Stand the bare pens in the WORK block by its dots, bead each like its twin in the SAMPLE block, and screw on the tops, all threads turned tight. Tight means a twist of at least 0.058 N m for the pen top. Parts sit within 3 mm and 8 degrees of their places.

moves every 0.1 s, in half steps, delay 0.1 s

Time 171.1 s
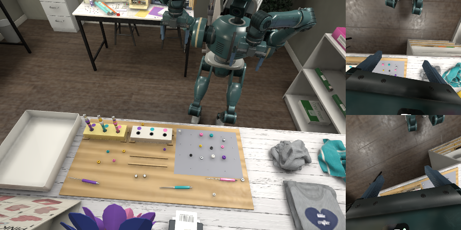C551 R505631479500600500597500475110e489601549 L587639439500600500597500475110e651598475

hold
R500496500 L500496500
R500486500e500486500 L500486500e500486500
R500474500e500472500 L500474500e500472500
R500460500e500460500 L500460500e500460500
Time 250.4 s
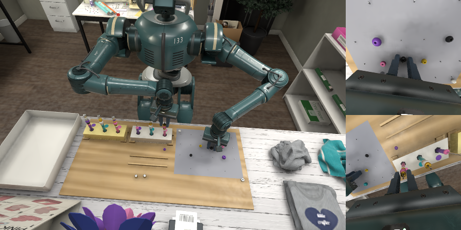C551 R495679382500600500403500523023e420620387 L554710370500600500405500531018e613636412

L500500500500500500495
hold
R500486500 L500486500
R500462500 L498462500
R492438493 L492432502500498500500
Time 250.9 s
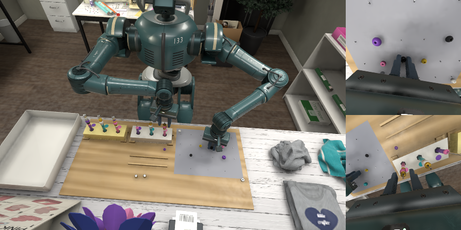C551 R495678382500600500403500523033e420619387 L554709370500600500405500531014e613635412

R477424483 L482410505
R456430467 L466400506500498498500
R433448452 L448402507500498498500e480468465
R414474439 L429412510e465470450
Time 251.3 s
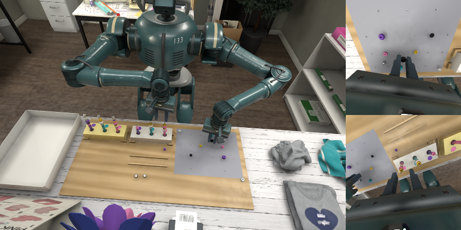C551 R489663377500600500403500523033e412612390 L549689371500600500405500530014e612629409

R406498434 L413426513502498500500e446476437
R399516428500500502500 L399438516502496500500e431482430
R401528430 L393454517e424482431
R404536432 L389464517500498500500
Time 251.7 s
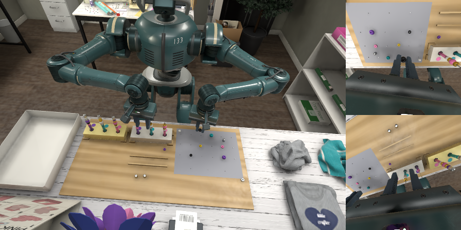C551 R471662365500600500403500523033e402613394 L532675373501600500404501528014e602625398

R404546434 L385474517500498500500
R408546434 L383480517500496502500
R410550436 L381488519
R418546443 L379492520500498502500
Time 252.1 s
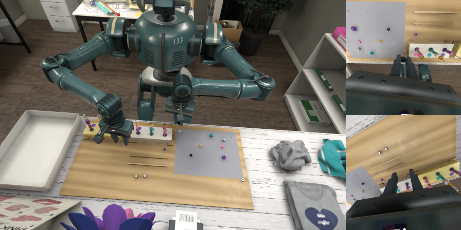C551 R451671351500600500403500523033e393618399 L508669377501600500404501526014e582622385

R435540454 L379498518500498500500
R458526469 L381502517500498500500
R481512485 L383506519500498502500
R496502496 L397508516498498502500
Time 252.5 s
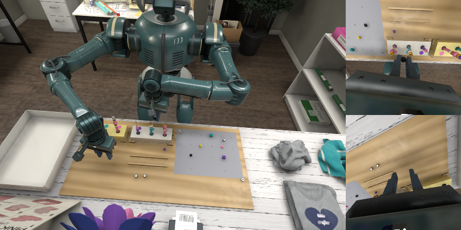C551 R437679341500600500403500523033e391622400 L482668381501600501403501525014e556621379

L415510513498498502500
L444508507
L476504502
L494500500
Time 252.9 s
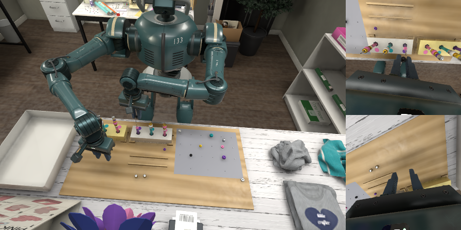C551 R436680340500600500403500523033e391622400 L464670384501600500403501523014e538621380

hold
R500500500
L500500498
hold
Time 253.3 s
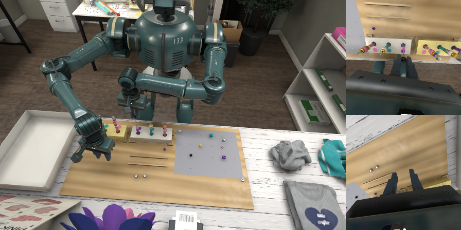C551 R436679340500600500403500523033e391622400 L463670384500600500403500523014e538621380

hold
hold
L500512498
L498526494
L498530494
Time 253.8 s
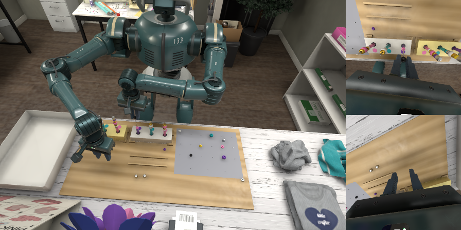C551 R436679340500600500403500523033e391622400 L463671383500600500403500523014e538622380

L500526498
L502534502
L502544502
L500548502
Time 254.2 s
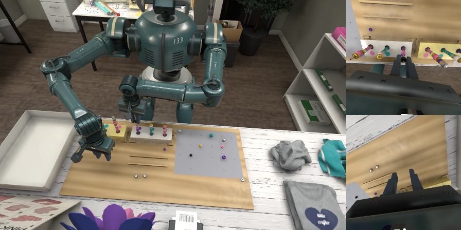C551 R436679340500600500403500523033e391622400 L463680383500600500403500523014e538626380

L500544500
L500528500
L500512500
L500502500500498500500
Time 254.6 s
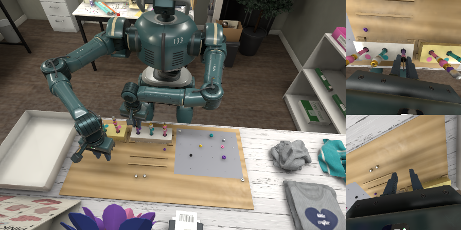C551 R436680340500600500403500523033e391622400 L463686383500600500403500523014e538629380

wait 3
L500500500
hold
hold
R500500500500500500496 L500500500500500500518
hold
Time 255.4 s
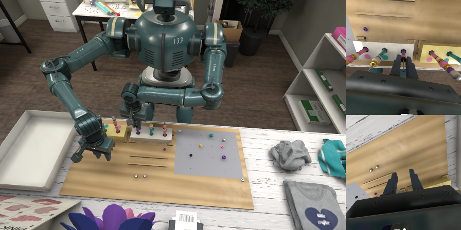C551 R436680340500600500403500523029e391622400 L463686383500600500403500523017e538629380

hold
hold
hold
hold
L500486500
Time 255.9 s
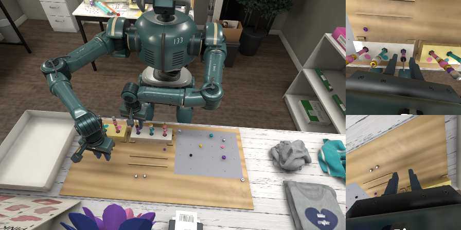C551 R436680340500600500403500523029e391622400 L463686383500600500403500523032e538629380

L500460500
L502430500
L508408498
L522404493500498500500
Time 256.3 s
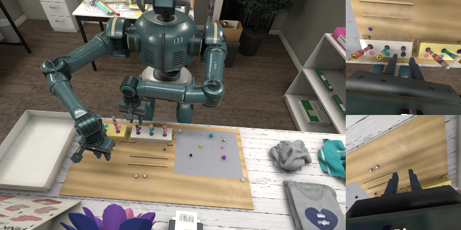C551 R436680340500600500403500523029e391622400 L464673383500600500403500523032e539623379

L539414490500496500500
R502488500500490500500 L563434484500496498500
R504468502500470500500 L585456479500496498500
R512446505500448500500 L605478473502496500500
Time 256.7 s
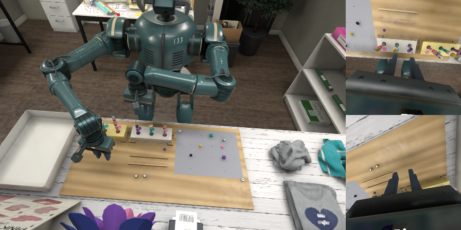C551 R437677340500600500401500514029e391621400 L476658380500600500402500520032e550616379

R529434512500432500500 L614498471502494500500
R549442521502422502500 L618516469500494500500
R566466528502420502500 L616528471500496500500
R574490533500418500500 L616538471500496498500
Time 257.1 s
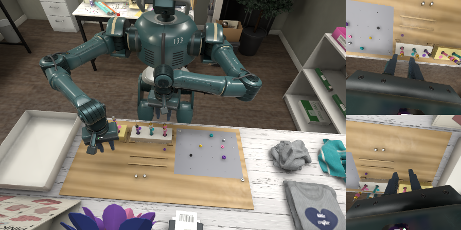C551 R446665344499600500408500461029e394616398 L501660373500600500401500516032e575619382

R578512535500418500500 L612544471500496498500
R578526535502418500500 L611550473500494498500
R576536533502418500500 L610552471500494500500
R572542532502418498500e535512482 L608556471500496500500
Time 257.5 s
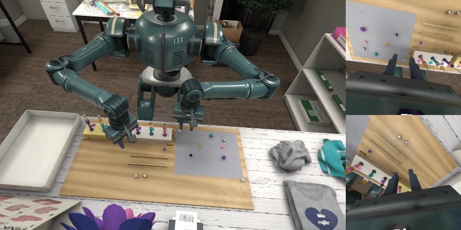C551 R462670352499600500447500415029e401618394 L525670367500600500401500512032e595624392

R570546532500418498500e537514482 L607560473500496500500
R568548532500418500500 L603564474500494500500
R566552532500418500500 L602566472500494500500
R564554528502418500500 L599570474500496498500
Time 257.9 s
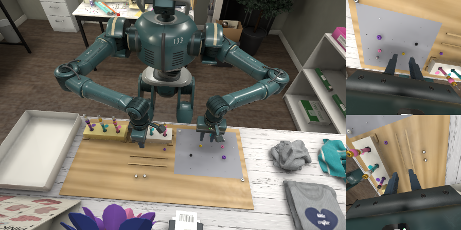C551 R475679358499600500496500400029e407621391 L544682362500600500400500509032e606628402

R564558528500418500500 L597574476500496498500
R562560528500418498500 L583570479500496500500
R558562526500418498500 L561560484498496500500
R547562521500424500500 L537544490
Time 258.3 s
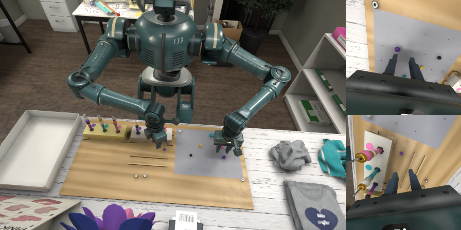C551 R490693364500600500560500420029e419629388 L565698358500600501400500506032e614632413

R535556516500434500500 L516522495
R521540509500454500500 L504506498
R510522505500478500500
R502506500500494500500
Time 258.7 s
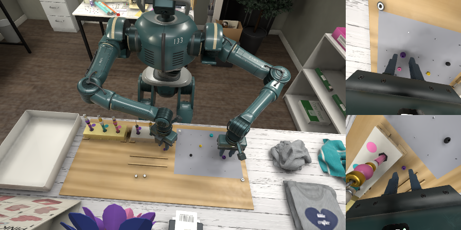C551 R495701366499600500583500444029e424633387 L567701357500600500400500506032e614633413

L498500500
R500500500
hold
hold
hold
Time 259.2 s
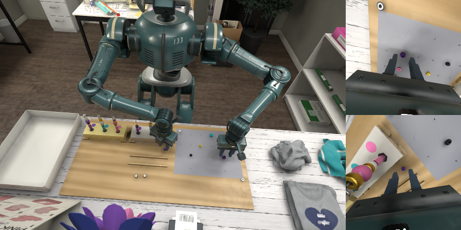C551 R495702366500600500583500445029e425633387 L567701357500600500400500506032e614633413

R502516500
R502532500500500498500
R502536500
R500530500
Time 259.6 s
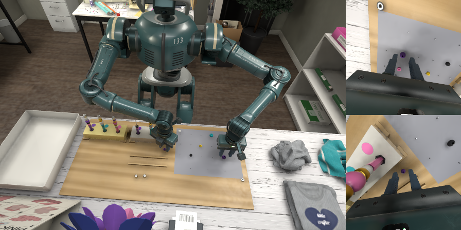C551 R495707366500600500583500445029e425636388 L567701357500600500400500506032e614633413

R500518500
hold
hold
hold
R500498500500500500481
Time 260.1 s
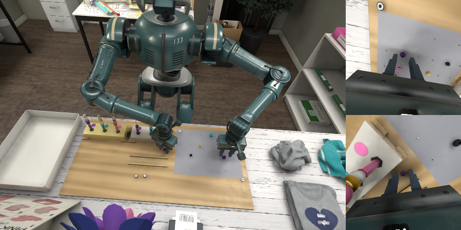C551 R495709366500600500583500445029e425637388 L567701357500600500400500506032e614633413

hold
hold
hold
hold
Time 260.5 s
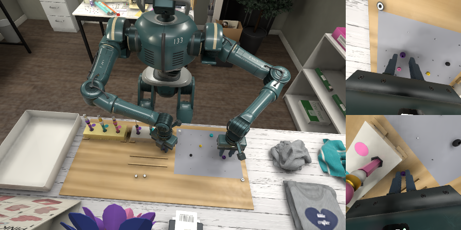C551 R495709366500600500583500445012e425637388 L567701357500600500400500506032e614633413

hold
R500488500500500500497
R500466500500500500497
R500438500500500500497
R500414502
R500412504500506500500
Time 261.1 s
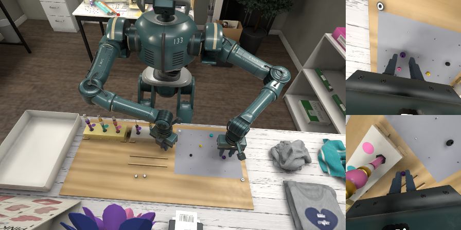C551 R495700366500600500583500445012e424631387 L567701357500600500400500506032e614633413

R500430504500520500500
R500452504502538500500
R500462504502558500500
R500464506500570500500
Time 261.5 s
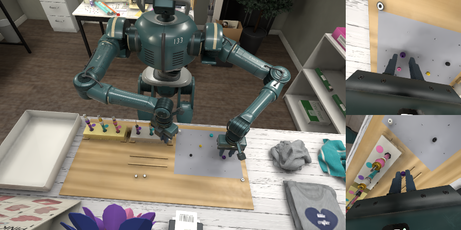C551 R495686367501600500571500430012e423625387 L567701357500600500400500506032e614633413

R499464508500574502500
R499464508500576500500
R501464508500578500500
R501464510500576500500
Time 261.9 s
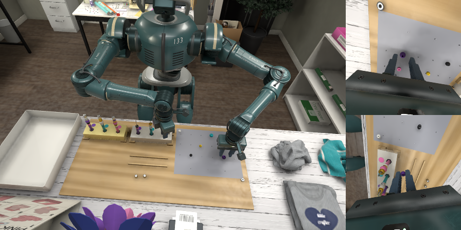C551 R495678369500600500524500403012e422622387 L567701357500600500400500506032e614633413

R501464514500576500500
R499468516500578500500
R499470518500576500500
R499472522502576500500
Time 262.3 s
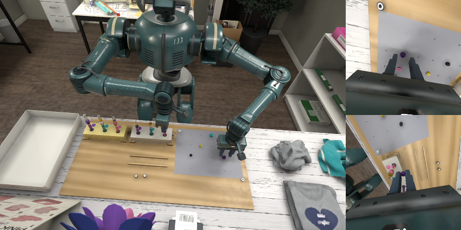C551 R495672371500600500475500403012e422619387 L567701357500600500400500506032e614633413

R498478530502576500500
R498486532500576500500e494482502
R498496536500578500500
R500504534500572500500
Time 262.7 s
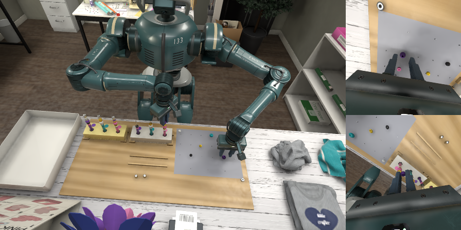C551 R495667378500600500424500436012e420615387 L567701357500600500400500506032e614633413

R500510528500562500500
R499510518500544500500
R499506508500522500500
R500502502
